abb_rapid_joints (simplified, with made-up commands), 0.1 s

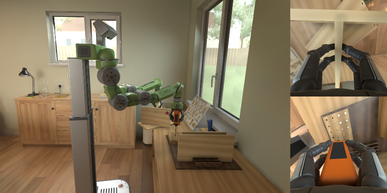R joints -19 19 62 23 48 -132 92, 582 -27 918, 0 -1 -100, 91 -42 1, 32, tips 19 -24 146, 18 24 146, -18 26 146, -18 -25 145. L joints 22 5 73 29 49 -133 1, 534 384 908, 2 1 -100, -90 43 -1, 7, tips 19 11 145, 18 -13 145, -18 -13 145, -18 11 145. Torso joints 690. Base. Camera 118 -1210 1362, 17 96 -20, 98 -17 1
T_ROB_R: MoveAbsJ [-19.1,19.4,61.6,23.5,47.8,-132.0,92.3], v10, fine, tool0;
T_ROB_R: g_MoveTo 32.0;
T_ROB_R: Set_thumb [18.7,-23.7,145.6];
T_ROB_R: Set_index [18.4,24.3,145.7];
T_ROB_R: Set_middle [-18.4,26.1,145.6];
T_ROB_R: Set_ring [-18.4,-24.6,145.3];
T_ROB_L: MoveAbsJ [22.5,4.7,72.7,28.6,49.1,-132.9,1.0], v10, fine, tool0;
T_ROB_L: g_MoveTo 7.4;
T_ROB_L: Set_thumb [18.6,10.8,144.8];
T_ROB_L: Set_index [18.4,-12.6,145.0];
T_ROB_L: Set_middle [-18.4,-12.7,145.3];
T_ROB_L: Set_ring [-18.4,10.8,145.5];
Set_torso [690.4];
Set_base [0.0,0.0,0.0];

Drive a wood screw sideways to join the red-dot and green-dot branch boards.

T_ROB_R: MoveAbsJ [-19.2,20.9,62.6,21.8,48.8,-133.6,93.4], v80, fine, tool0;
T_ROB_R: g_MoveTo 17.0;
T_ROB_R: Set_thumb [18.1,11.0,128.7];
T_ROB_R: Set_index [21.4,-25.6,113.7];
T_ROB_R: Set_middle [-15.4,-25.9,111.7];
T_ROB_R: Set_ring [-15.4,25.4,112.3];
T_ROB_L: MoveAbsJ [22.4,5.1,69.7,28.8,47.6,-130.6,-0.4], v150, fine, tool0;
T_ROB_L: g_MoveTo 0.0;
T_ROB_L: Set_thumb [18.5,-23.3,121.8];
T_ROB_L: Set_index [18.4,34.4,108.0];
T_ROB_L: Set_middle [-18.4,34.4,108.3];
T_ROB_L: Set_ring [-18.4,-36.3,107.0];
Set_torso [689.4];
